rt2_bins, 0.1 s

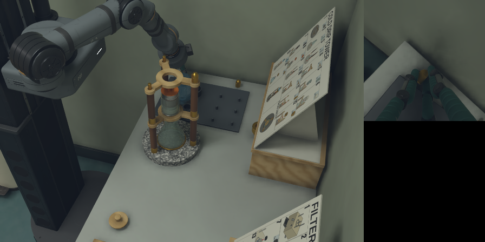R 327 418 786, 2 51 -86, 5 86 51, 23. Camera 726 -842 1852, -21 67 -72, 95 30 0

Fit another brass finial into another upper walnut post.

0 128 124 136 128 128 130 223
